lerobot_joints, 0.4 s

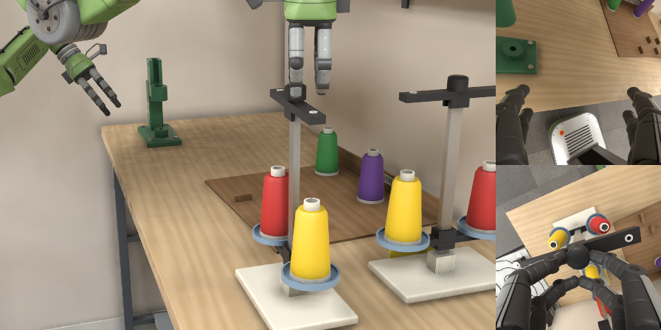R joints 58 47 57 10 63 -151 -55, 382 -684 337, 0 0 -100, 51 86 0, 26, tips 18 -21 147, 18 21 147, -18 6 142, -18 -6 142. L joints 39 -34 21 130 95 -137 106, 346 198 147, 45 -47 -76, -32 -88 35, 126, tips 18 74 147, 18 -74 147, -18 -74 147, -18 74 147. Torso joints 755. Base. Camera -117 -1440 516, 45 84 -31, 88 -47 -1
{"right_j1.pos": 58.2, "right_j2.pos": 46.6, "right_j3.pos": 56.9, "right_j4.pos": 10.4, "right_j5.pos": 62.7, "right_j6.pos": -150.9, "right_j7.pos": -55.2, "right_grip.pos": 20, "right_thumb_x.pos": 18.0, "right_thumb_y.pos": -21.0, "right_thumb_z.pos": 146.6, "right_index_x.pos": 18.4, "right_index_y.pos": 20.8, "right_index_z.pos": 146.7, "right_middle_x.pos": -18.4, "right_middle_y.pos": 6.1, "right_middle_z.pos": 141.8, "right_ring_x.pos": -18.4, "right_ring_y.pos": -6.1, "right_ring_z.pos": 141.8, "left_j1.pos": 38.9, "left_j2.pos": -33.7, "left_j3.pos": 21.2, "left_j4.pos": 129.8, "left_j5.pos": 94.8, "left_j6.pos": -136.8, "left_j7.pos": 106.4, "left_grip.pos": 100, "left_thumb_x.pos": 18.4, "left_thumb_y.pos": 74.0, "left_thumb_z.pos": 146.6, "left_index_x.pos": 18.4, "left_index_y.pos": -74.1, "left_index_z.pos": 146.5, "left_middle_x.pos": -18.4, "left_middle_y.pos": -74.1, "left_middle_z.pos": 146.5, "left_ring_x.pos": -18.4, "left_ring_y.pos": 74.1, "left_ring_z.pos": 146.5, "t1.pos": 754.7, "forward.pos": 0.0, "left.pos": 0.0, "turn_left.pos": 0.0}

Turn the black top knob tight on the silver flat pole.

{"right_j1.pos": 59.7, "right_j2.pos": 45.9, "right_j3.pos": 58.0, "right_j4.pos": 10.0, "right_j5.pos": 61.7, "right_j6.pos": -149.8, "right_j7.pos": -5.1, "right_grip.pos": 9, "right_thumb_x.pos": 18.2, "right_thumb_y.pos": -6.8, "right_thumb_z.pos": 141.7, "right_index_x.pos": 18.4, "right_index_y.pos": -1.3, "right_index_z.pos": 138.6, "right_middle_x.pos": -18.4, "right_middle_y.pos": -0.2, "right_middle_z.pos": 139.2, "right_ring_x.pos": -18.4, "right_ring_y.pos": 0.3, "right_ring_z.pos": 139.2, "left_j1.pos": 38.9, "left_j2.pos": -33.7, "left_j3.pos": 21.2, "left_j4.pos": 129.8, "left_j5.pos": 94.9, "left_j6.pos": -136.8, "left_j7.pos": 106.4, "left_grip.pos": 100, "left_thumb_x.pos": 18.4, "left_thumb_y.pos": 74.0, "left_thumb_z.pos": 146.6, "left_index_x.pos": 18.4, "left_index_y.pos": -74.1, "left_index_z.pos": 146.5, "left_middle_x.pos": -18.4, "left_middle_y.pos": -74.1, "left_middle_z.pos": 146.5, "left_ring_x.pos": -18.4, "left_ring_y.pos": 74.1, "left_ring_z.pos": 146.5, "t1.pos": 754.5, "forward.pos": -0.1, "left.pos": -0.1, "turn_left.pos": 0.0}
